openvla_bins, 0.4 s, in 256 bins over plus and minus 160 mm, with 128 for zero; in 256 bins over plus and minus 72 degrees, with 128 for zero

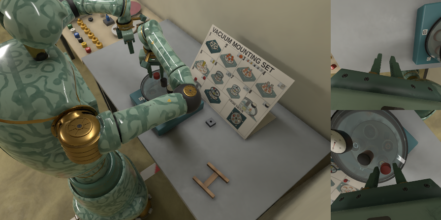R -39 -153 958, 7 58 81, -99 -3 11, 38. L -163 -292 1058, 7 58 81, 26 78 -57, 23. Base. Camera 842, -6 -58 -81

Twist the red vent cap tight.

128 127 127 123 87 72 87 128 128 128 128 128 128 54 128 128 128
